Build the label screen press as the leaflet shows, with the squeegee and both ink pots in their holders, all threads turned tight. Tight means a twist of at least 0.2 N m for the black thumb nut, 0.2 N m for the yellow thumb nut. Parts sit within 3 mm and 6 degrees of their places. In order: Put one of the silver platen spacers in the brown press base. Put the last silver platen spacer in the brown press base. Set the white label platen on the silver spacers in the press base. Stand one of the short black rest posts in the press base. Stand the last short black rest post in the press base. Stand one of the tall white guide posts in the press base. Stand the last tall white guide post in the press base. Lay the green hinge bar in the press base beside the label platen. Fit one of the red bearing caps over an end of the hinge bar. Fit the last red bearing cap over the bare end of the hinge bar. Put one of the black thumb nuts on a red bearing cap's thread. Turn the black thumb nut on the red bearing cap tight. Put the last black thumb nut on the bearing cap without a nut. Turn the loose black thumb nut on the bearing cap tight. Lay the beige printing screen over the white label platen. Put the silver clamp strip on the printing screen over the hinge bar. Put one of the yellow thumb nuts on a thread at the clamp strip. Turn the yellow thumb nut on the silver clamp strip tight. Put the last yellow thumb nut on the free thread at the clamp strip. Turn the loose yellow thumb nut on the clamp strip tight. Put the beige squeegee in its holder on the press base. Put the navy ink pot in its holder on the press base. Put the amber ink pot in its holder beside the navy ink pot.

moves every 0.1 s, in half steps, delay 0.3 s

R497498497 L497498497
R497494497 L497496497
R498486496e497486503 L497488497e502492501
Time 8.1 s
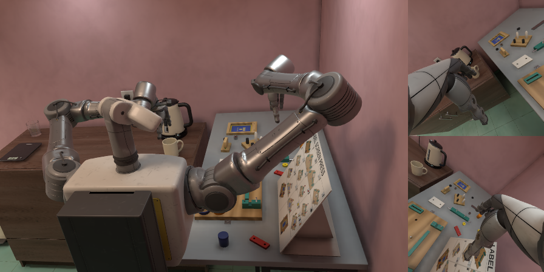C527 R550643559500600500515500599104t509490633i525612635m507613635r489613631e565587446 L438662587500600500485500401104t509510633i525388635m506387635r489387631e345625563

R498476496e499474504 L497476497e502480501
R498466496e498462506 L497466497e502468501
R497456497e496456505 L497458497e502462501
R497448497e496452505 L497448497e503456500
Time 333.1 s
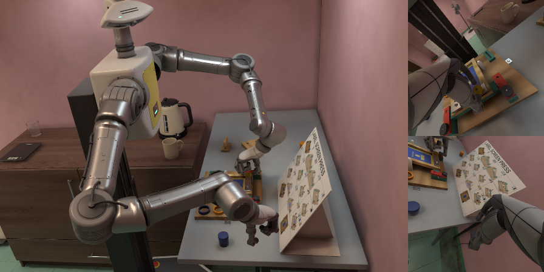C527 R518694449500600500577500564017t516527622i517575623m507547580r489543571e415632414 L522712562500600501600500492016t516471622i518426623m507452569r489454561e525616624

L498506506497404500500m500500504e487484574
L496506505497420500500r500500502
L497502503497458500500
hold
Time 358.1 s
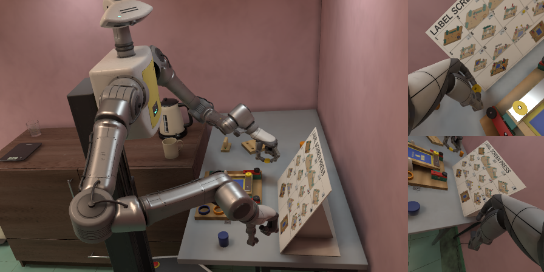C527 R518694449500600500577500564017t516527622i517575623m507547580r489543571e416632414 L541704569500600500406500535009t517467622i518431623m507452568r489453560e475675654

L438506430t499493498
L456510446499504502500t499493498
L474514472499504502500t499493498
L491514492t499493498
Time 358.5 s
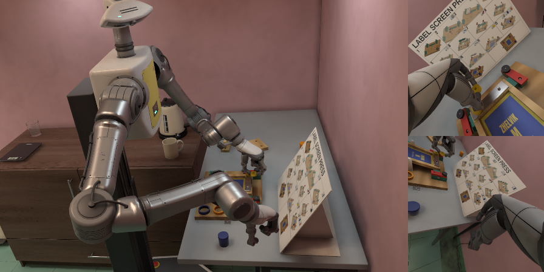C527 R518694449500600500577500564017t516527622i517575623m507547580r489543571e416632414 L524706551501600500408500538009t517467622i518431623m507452568r489453560e472681640

L499508502t499493498
Lt499493498
Lt499493498
Lt499493498
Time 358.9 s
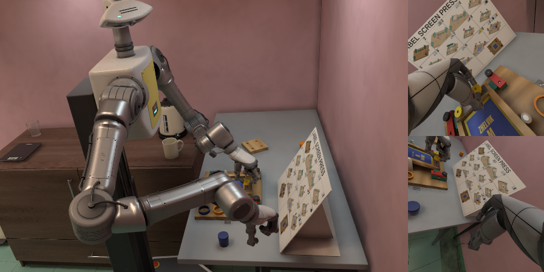C527 R518694449500600500577500564017t516527622i517575623m507547580r489543571e416632414 L518709543500600500408500540009t517467622i518431623m507452568r489453560e469683634

Lt499493498
Lt499493498
L499498504t499493498
L501498506t499493498
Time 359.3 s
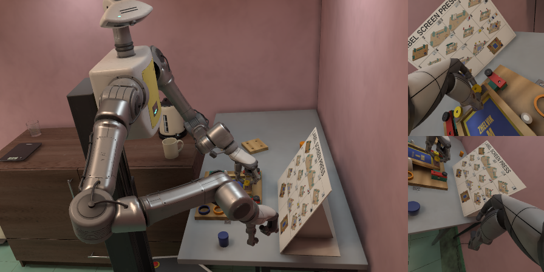C527 R518694449500600500577500564017t516527622i517575623m507547580r489543571e416632414 L518710543500600500408500540009t517467622i518431623m507452568r489453560e469683634

Lt499493498
Lt499493498
Lt499493498
Lt499493498
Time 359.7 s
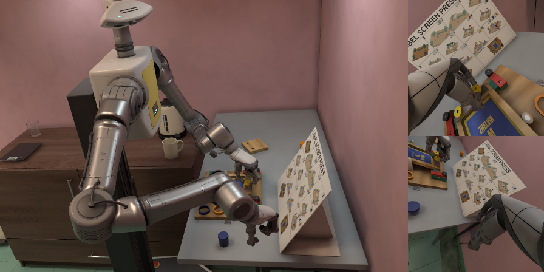C527 R518694449500600500577500564017t516527622i517575623m507547580r489543571e416632414 L518710543500600500408500540009t517467622i518431623m507452568r489453560e469683635

L499500502t499493498
L499504502500500497500t499493498e505498504
L499508502498500496500t499493498
L499508502t499493498
L496508502t499493498
L496508502t499493498
L499506502t499493498
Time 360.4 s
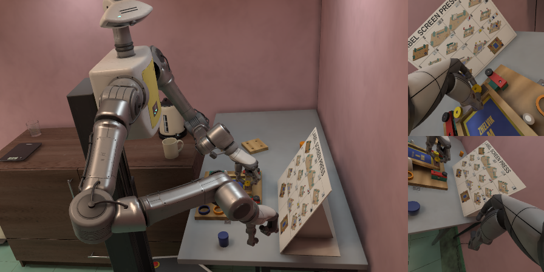C527 R518694449500600500577500564017t516527622i517575623m507547580r489543571e416632414 L519711543501600500408501540009t517467622i518431623m507452568r489453560e469683636

Lt499493498
Lt499493498
Lt499493498
Lt499493498
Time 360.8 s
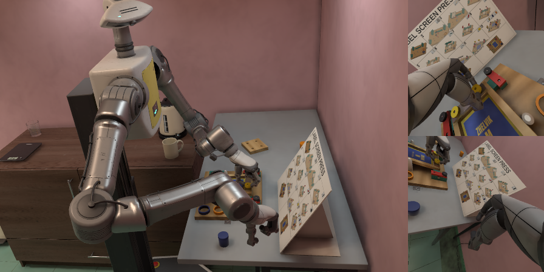C527 R518694449500600500577500564017t516527622i517575623m507547580r489543571e416632414 L519713543501600499408502540009t517466622i518431623m507452568r489453560e468683636

L497498503500512500500t499489497i502511495
L497498503502534501500t500487496i503514494
L497498503502562501500t500486496i503515494
L499498504502592501500t499487496e594424578
L499498504500610503500t499487496
L500496503500616503500t499487496
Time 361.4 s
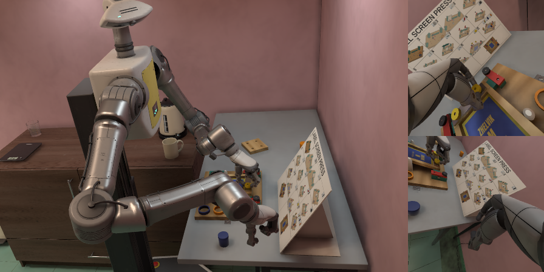C527 R518694449500600500577500564017t516527622i517575623m507547580r489543571e416632414 L519713543501600500414501551008t517466622i518431623m507452568r489453560e471681639

L499496502500612503500t499487496
L499496502499602504500t499487496
L497496500499592504500t499487496e593380457
L496496499500586503500t500486495
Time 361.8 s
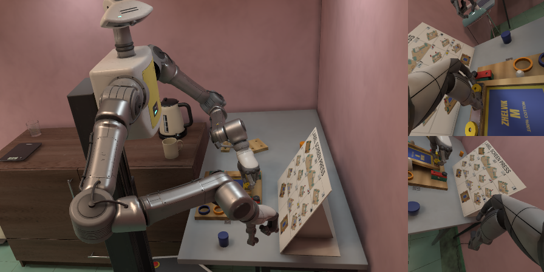C527 R518694449500600499577500564017t516527622i517575623m507547580r489543571e416632414 L519713543501600501474499596008t517466622i519431623m507452568r489453560e495660653

L494496501500584503500t500486495
L494496501500592503500t500486495
L494496501500602503500t500486495
L494496501502610501500t500486495
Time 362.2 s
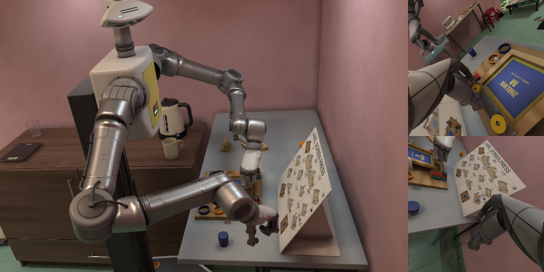C527 R518694449500600499577500564017t516527622i517575623m507547580r489543571e415632414 L519713543501600501543499590008t517466622i519432623m507452568r489453560e515635646

L496498502502614501500t500486495
L497498500503616500500t500486495
L497496500503618500500t500486495e496482381
L496498502503618500500t500486495
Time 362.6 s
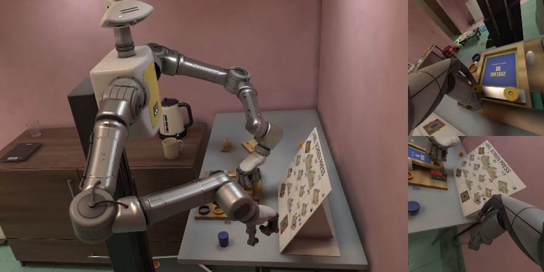C527 R519694449500600499577500564017t516527622i517575623m507547580r489543571e415632414 L519713543501600499593500537008t517466622i519432623m507452568r489453560e520630626

L496498502503616497500t500486495e489480412
L496498502503616497500t500486495
L496498502503618497500t500486495
L496498502501618496500t500485495i502513494e498468458
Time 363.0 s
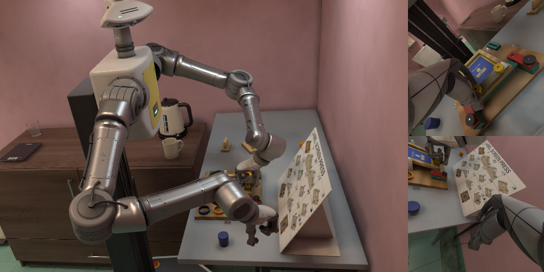C527 R518694449500600499577500564017t516527622i517575623m507547580r489543571e415632414 L519713542499600499588500452008t517466622i519432623m507452568r489453560e520627604

L496498502500590497500t500486495
L497498500501544498500t500486495
Lt500486495
Lt500486496
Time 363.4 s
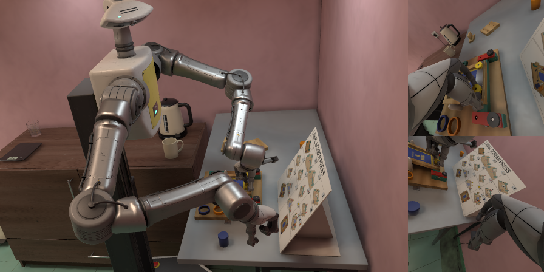C527 R518694449500600500577500564017t516527622i517575623m507547580r489543571e415632414 L518713543499600500518500402008t517466622i519432623m507452568r489453560e519622593

Lt500486496
L497496500498496499500t500493498i501507497
L499496502498492499500t500500499i500501500
L499494502500466500500t500501500i500500499
